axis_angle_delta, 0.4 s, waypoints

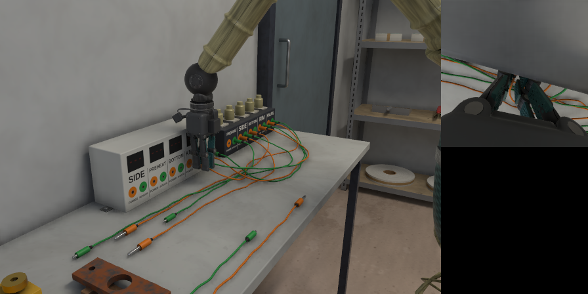R 744 -134 58, -1 0 -100, -28 -96 0, 13. Camera 423 799 433, 26 -91 -32, -96 -28 -1

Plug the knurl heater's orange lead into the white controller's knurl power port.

position: 1.2 -0.4 0.0; rotation: -0.42 -0.90 0.12 0.6; gripper: 0.0
